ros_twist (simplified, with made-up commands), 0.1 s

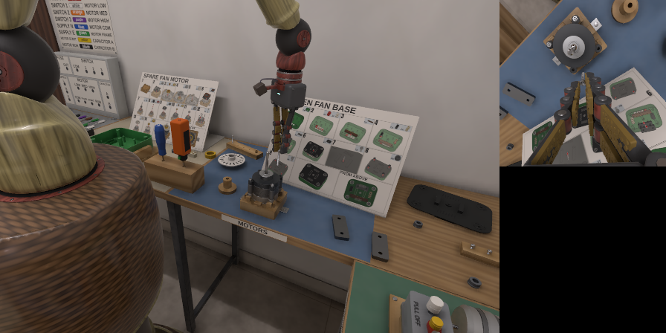R 430 -357 179, 1 1 -100, 70 71 1, 8. Base. Camera -242 -489 484, 83 28 -48, 33 -94 3

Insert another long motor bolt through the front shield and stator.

twist: {linear: {x: -0.031, y: -0.034, z: -0.032}, angular: {x: -0.02, y: 0.01, z: 0.15}}
gripper: {position: 0.006}
cmd_vel: {linear: {x: 0.000, y: 0.000}, angular: {z: 0.00}}
